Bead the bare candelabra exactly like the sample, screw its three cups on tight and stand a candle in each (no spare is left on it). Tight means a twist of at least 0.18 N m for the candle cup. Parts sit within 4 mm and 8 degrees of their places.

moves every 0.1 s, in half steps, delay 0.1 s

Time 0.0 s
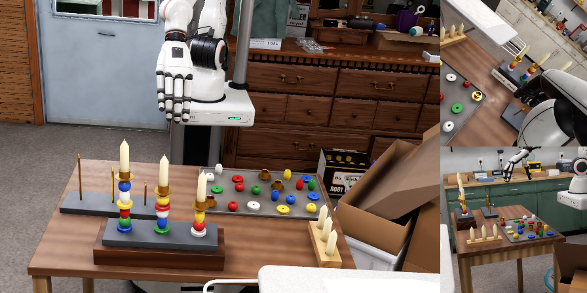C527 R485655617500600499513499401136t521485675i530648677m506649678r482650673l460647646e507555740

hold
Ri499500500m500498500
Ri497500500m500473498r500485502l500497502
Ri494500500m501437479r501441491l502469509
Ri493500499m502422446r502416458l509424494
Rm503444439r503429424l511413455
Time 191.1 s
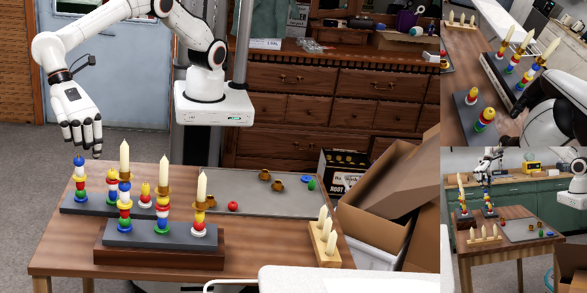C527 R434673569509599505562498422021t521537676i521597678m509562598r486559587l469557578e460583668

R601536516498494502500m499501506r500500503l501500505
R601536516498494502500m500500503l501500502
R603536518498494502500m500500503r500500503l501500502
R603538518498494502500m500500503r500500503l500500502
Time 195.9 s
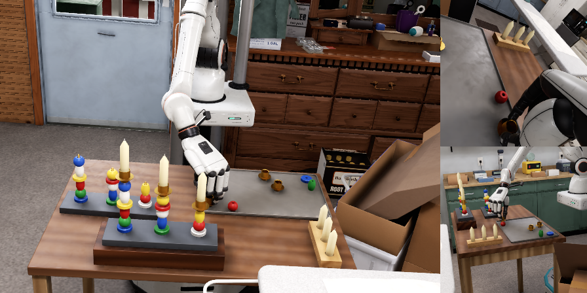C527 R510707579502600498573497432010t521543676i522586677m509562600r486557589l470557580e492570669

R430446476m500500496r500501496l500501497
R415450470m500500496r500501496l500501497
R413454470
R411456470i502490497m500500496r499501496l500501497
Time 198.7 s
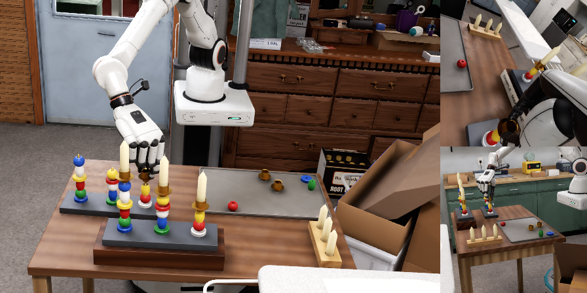C527 R465686568502600498573497432010t522543676i522586678m510564590r486560580l469560572e475575669

R500506502
R502506502
R502504502
hold
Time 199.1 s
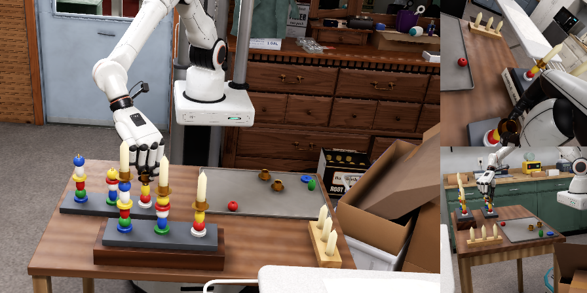C527 R465688567502600498573498432010t521543676i522586678m510564590r486560580l469560572e475575668

hold
Rm500500501r500500501l500500501
Rt500499499i500501499m500500502r500499502l500499502
Rt499495500i500505500m500500504r500499503l501499503
Rt495496500i504504500m500499504r500499503
Rt488500500i511500500m500499504r500500503l501500502
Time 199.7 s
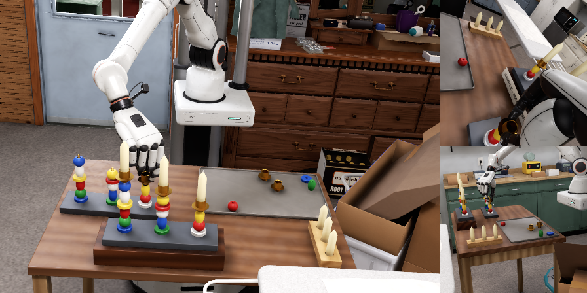C527 R465688568502600498573498432014t521541676i522589678m510564593r486559582l469559575e475575668

Rt484506500i516494500r500500503l500500502
Rt485509500i515491500m500500502
Rt493509500i507491500m500500502r500499502l500499502
Rt502510500i499490499
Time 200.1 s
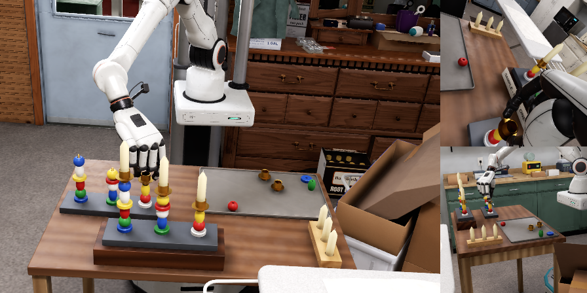C527 R465688568502600498573498432006t503546676i540583678m510563596r486559586l469559577e475575668

Rt508511499i493489497m500500502r500500502
Rt511508500l501500501
Rr500500501
Rt511506499i496495498
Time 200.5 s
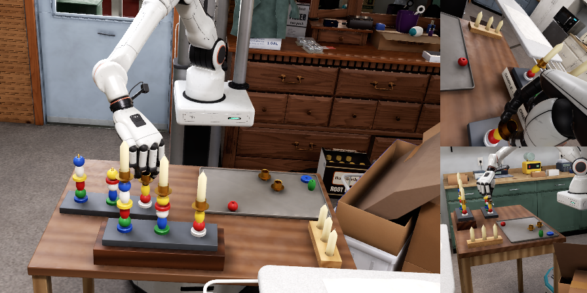C527 R465688568502600498573498432000t505550677i537578678m510563598r486559588l469558578e475575668

Rt511506498i495495497m500500501
Rt512507498i493495497
Rt513508498i493495497r500500501
Rt513509497i493494497
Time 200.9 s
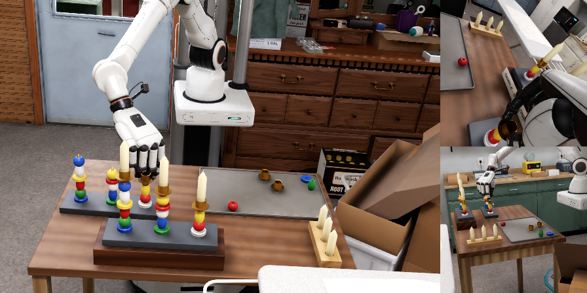C527 R465688567502600498573498432005t510546677i532582678m510563599r486559588l469558579e475575668

Rt513510497i494492497
Ri495491497
Rt504500499i496501500l500500501
Rt502498499i498503500
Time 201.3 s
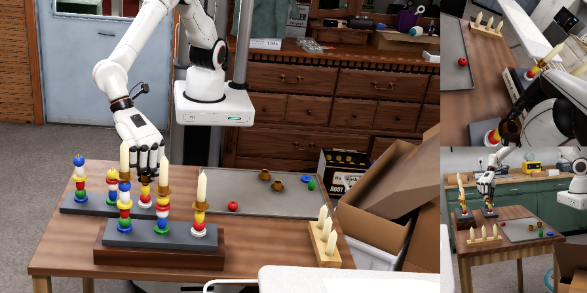C527 R465688568502600498573498432009t521543677i523585678m510563599r486559589l469558579e475575668

Rt500496500i499505500
Rt498497500i502504500
Rt491499500i508501500
Rt485504500i515496500
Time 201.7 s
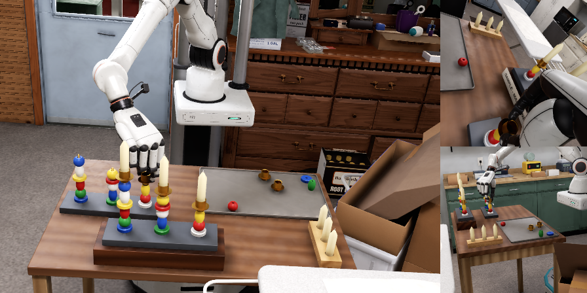C527 R465688567502600498573498432015t520540676i524590678m510563599r486559589l469558580e475575668

Rt483508500i516492500
Rt489509500i510491500
Rt498510499i501491498
Rt506511499i495489497
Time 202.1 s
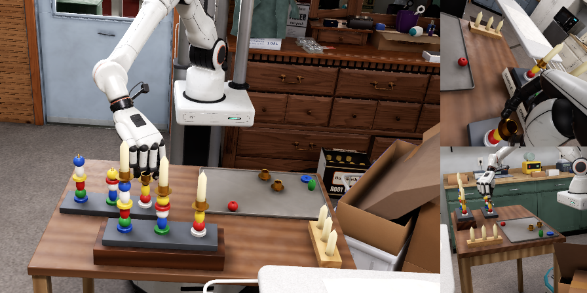C527 R465688567502600498573498432003t502548676i541582678m510563599r486559589l469558580e475575668

Rt510511499i494489497
Rt510507500i495494499
Rt511506499i496495498
Ri495495497
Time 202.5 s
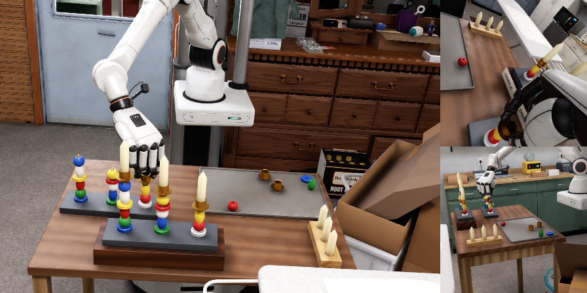C527 R465688567502600498573498432000t505549677i536578678m510563599r486559589l469558580e475575668

Rt512507498i494495497
Rt513507498i493495497
Rt514508497i493494497
Rt513509497i493493497
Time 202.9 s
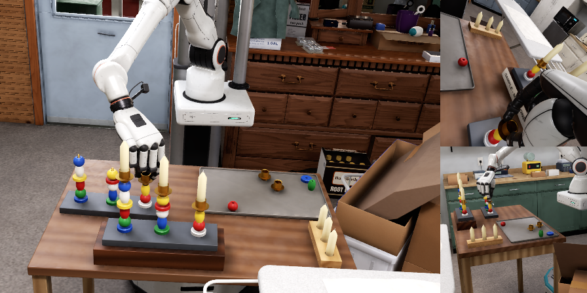C527 R465688567502600498573498432006t511545677i531583678m510563599r486559589l469558580e475575668

Rt512511497
Ri497491497
Rt503499500i498502500
Rt500496499i498505500
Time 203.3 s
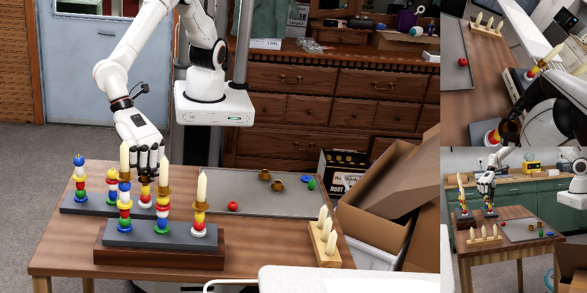C527 R465688568502600498573497432009t522544677i523585678m510563599r486559589l469558580e475575668

Rt499495500i500505500
Rt493497500i505503500
Rt487502500i512498500
Rt483508500i516493500
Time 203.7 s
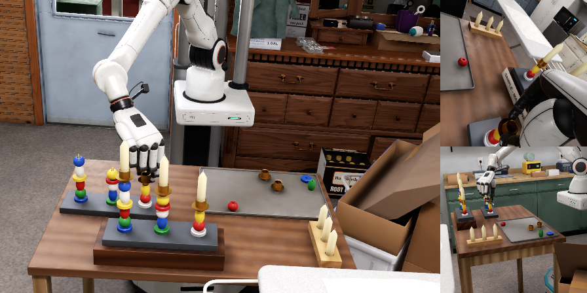C527 R465688568502600498573498432016t518539677i526590678m510563599r486559589l469558580e475575668

Rt486509500i514492500
Rt495510499i506491499
Rt504510499i498490498
Rt509511499i493488497
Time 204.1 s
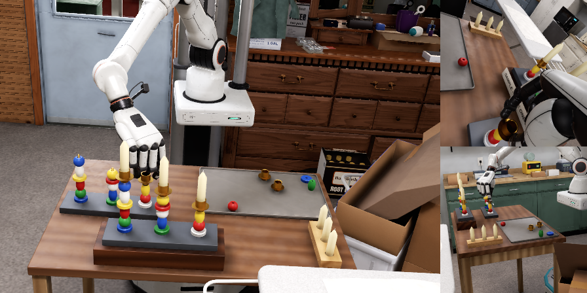C527 R465688568502600498573498432001t503549676i541580678m510563599r486559589l469558580e475575668

Rt510507500i494492498
Rt510507499i495495498
Rt511506499
Rt512507498i495495497
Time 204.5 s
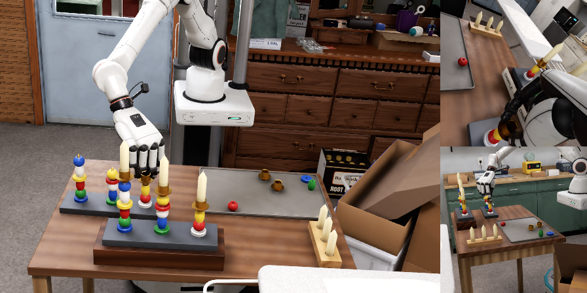C527 R465688568502600498573498432000t506549677i536578678m510563599r486559589l469558580e475575668

Rt512507498i493495497
Rt513508498i493495497
Rt513509497i493493497
Rt512510497i494492497
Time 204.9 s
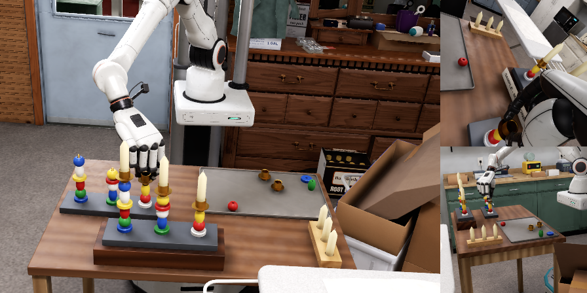C527 R465688568502600498573498432007t513545677i530583678m510563599r486559589l469558580e475575668

Rt510511497i495491497
Rt504500500i496502500
Rt502497500i499504500
Rt500495499i500505500
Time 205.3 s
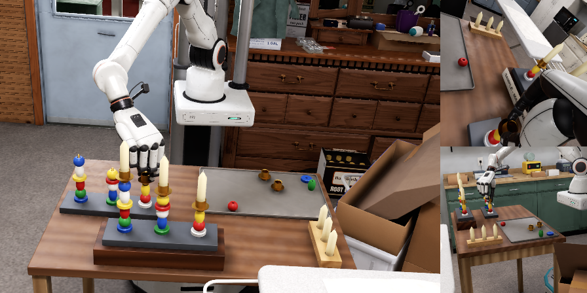C527 R465688568502600498573498432011t521543677i522586678m510563599r486559589l469558580e475575668

Rt496497499i503504499
Rt489500500i509500500
Rt484506500i515495500
Rt484509500i515492500
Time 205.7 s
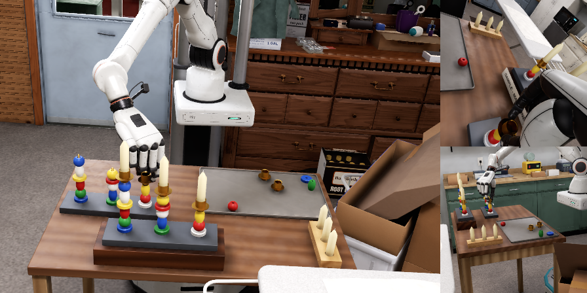C527 R465688568502600498573498432015t514540676i529590678m510563599r486559589l469558580e475575668

Rt491509500i508491500
Rt500510500i500491499
Rt508511499i495489498
Rt510511499i494489497
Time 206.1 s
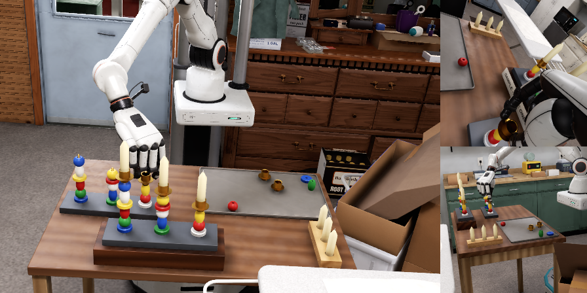C527 R465688568502600498573498432000t503550677i539578678m510563599r486559589l469558580e475575668

Rt510507499i496494498
Rt511506499i496495497
Rt512506498i495495497
Rt513506498i494495497
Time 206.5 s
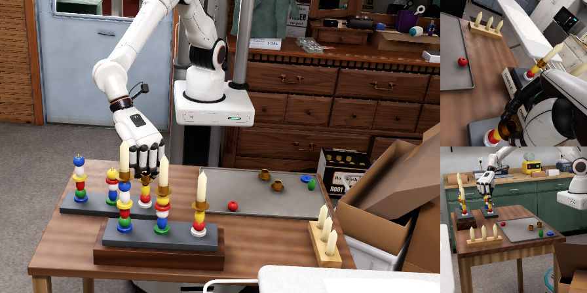C527 R465688567502600498573498432000t506549677i536579678m510563599r486559589l469558580e475575668

R502498502t513507498i493495497
Rt513508498i492494497
Rt513510497i493493497
Rt512511497i495491497
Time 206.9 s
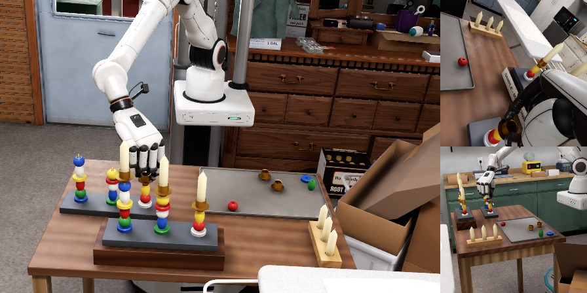C527 R465688568502600498573498432009t516544677i526585678m510563599r486559589l469558580e475575668

hold
Rt502498499i498503500
Rt500495499i499505500
Rt498495500i501505500
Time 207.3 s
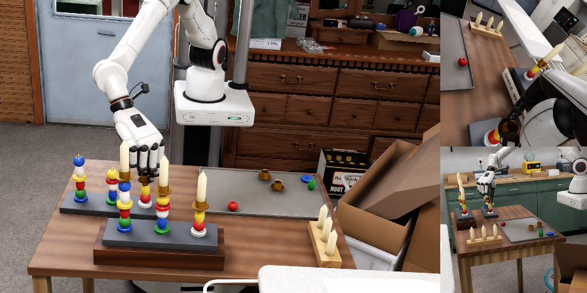C527 R465688567502600498573498432011t522543676i523587678m510563599r486559589l469558580e475575668

Rt492498500i507502500
Rt485503500i513497500
Rt483508500i516493500
Rt488510500i511491500
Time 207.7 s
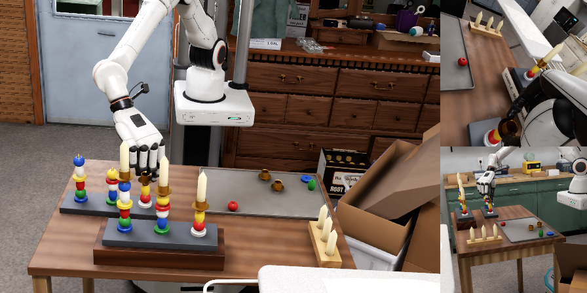C527 R465688567502600498573498432013t511541676i533588678m510563599r486559589l469558580e475575668

Rt497510500i504491499
Rt505511499i496490498
Rt509511499i493489497
Rt510507499i495493498
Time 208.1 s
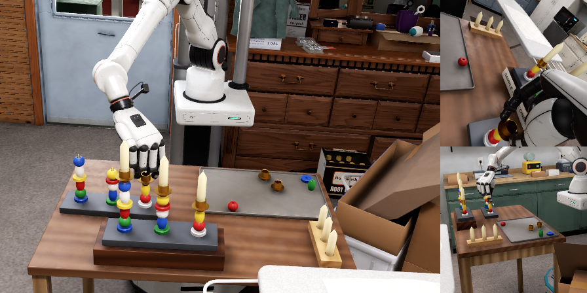C527 R465688567502600498573498432000t504550676i538577677m510563599r486559589l469558580e475575668

Rt510506499i496494498
Rt511506499i496495498
Rt511507498i494495497
Rt512507498i493495497
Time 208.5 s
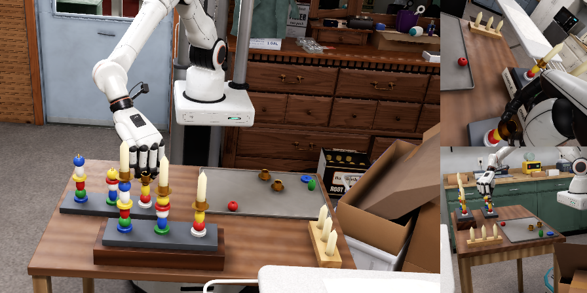C527 R465688567502600498573498432002t507548677i535579678m510563599r486559589l469558580e475575668

Rt514508497i493494496
Rt513509497i493493497
Rt512511497i494492497
Rt510511497i496491497
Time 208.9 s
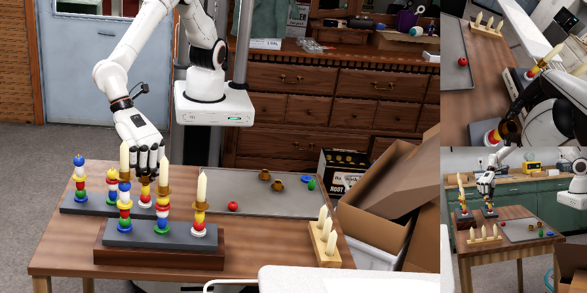C527 R465688567502600498573498432009t516544676i526585678m510563599r486559589l469558580e475575668

Rt504500500i497502500
Rt501496500i499504500
Rt499495500i500505500
Rt495497500i505503500
